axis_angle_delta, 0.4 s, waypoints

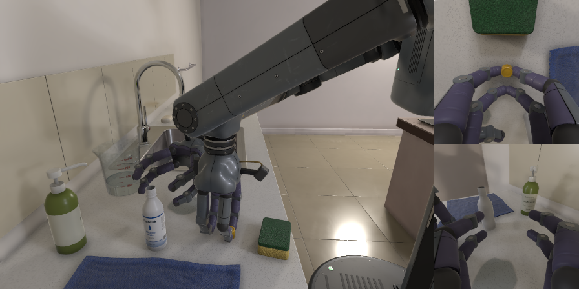R 722 362 77, 28 93 -24, 96 -29 0, 86, tips 22 -53 176, 22 53 176, -22 53 176, -22 -53 176. L 568 398 18, 0 0 -100, 7 100 0, 16, tips 22 18 175, 22 -17 175, -22 -6 174, -22 6 174. Camera 462 858 386, 22 -91 -35, -97 -23 -1

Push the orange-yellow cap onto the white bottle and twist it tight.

right gripper: 7.2; thumb: 0.0 0.8 0.0; index: 0.0 -0.8 0.0; middle: 0.0 -0.8 0.0; ring: 0.0 0.8 0.0
left position: 0.4 0.6 3.0; rotation: 0.00 0.00 1.00 11.4; gripper: 0.1; thumb: 0.0 -2.9 -1.5; index: 0.0 4.2 -2.5; middle: 0.0 3.8 -2.7; ring: 0.0 -3.8 -2.7
